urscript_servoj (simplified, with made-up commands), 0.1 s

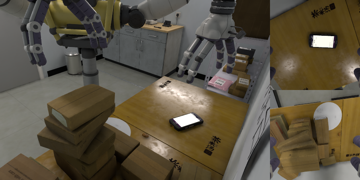R joints 113 -3 -87 61 -72 89 107, 737 182 410, 12 20 -97, -77 64 4, 189, tips 29 -107 234, 29 107 235, -29 107 235, -29 -107 235. L joints -7 120 7 104 -62 82 -43, 546 698 285, -1 1 -100, 51 -86 -1, 202, tips 29 117 235, 29 -117 234, -29 -117 234, -29 117 234. Torso joints 554. Camera 1290 417 591, -87 -3 -50, -6 100 4
right: servoj([1.9746, -0.0501, -1.5104, 1.0675, -1.2602, 1.5569, 1.8678])
right: rq_move(17)
right: set_thumb([0.029, -0.107, 0.234])
right: set_index([0.029, 0.107, 0.235])
right: set_middle([-0.029, 0.107, 0.235])
right: set_ring([-0.029, -0.107, 0.235])
left: servoj([-0.1300, 2.0992, 0.1204, 1.8228, -1.0737, 1.4316, -0.7550])
left: rq_move(0)
left: set_thumb([0.029, 0.117, 0.235])
left: set_index([0.029, -0.117, 0.234])
left: set_middle([-0.029, -0.117, 0.234])
left: set_ring([-0.029, 0.117, 0.234])
set_torso([0.554])

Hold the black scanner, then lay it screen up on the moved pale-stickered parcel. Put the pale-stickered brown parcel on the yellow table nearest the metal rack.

right: servoj([1.9318, -0.0283, -1.5080, 1.0455, -1.3223, 1.4482, 1.7434])
right: rq_move(15)
right: set_ring([-0.029, -0.108, 0.235])
left: servoj([-0.2023, 2.0812, 0.1295, 1.8713, -1.1112, 1.3383, -0.7214])
